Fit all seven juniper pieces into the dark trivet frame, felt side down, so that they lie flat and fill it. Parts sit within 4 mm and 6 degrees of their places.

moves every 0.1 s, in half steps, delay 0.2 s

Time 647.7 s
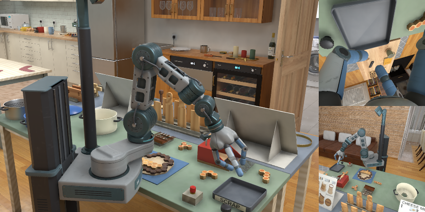C518 R574657548544589489589458515028t500477657i624500638m500523658r376500638e489557572

R473504573480418533500
R472504575483418533500
R471506579487418532500
R469510583493416531500
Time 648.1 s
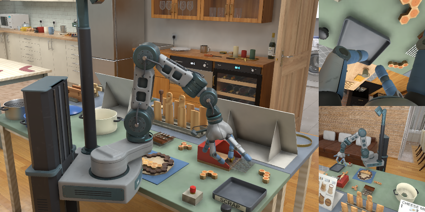C518 R568658562528596493574483565028t500477657i624500638m500523658r376500638e489557574

R467518586498418528500
R467526583500426524500
R476538562501446517500
R487544534503468511500
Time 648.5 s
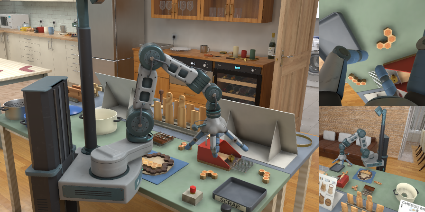C518 R559661582507600498517501599028t500477657i624500638m500523658r376500638e495558577

R495530512503486506500
R497510503
hold
hold
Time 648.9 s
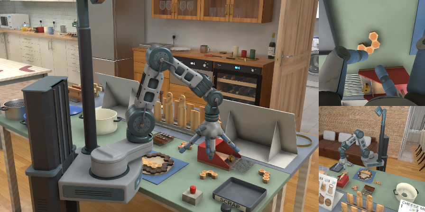C518 R557668589499600500495500600028t500477657i624500638m500523658r376500638e500559579

R501520499
R500540500e520512510
R500552503
R499554501
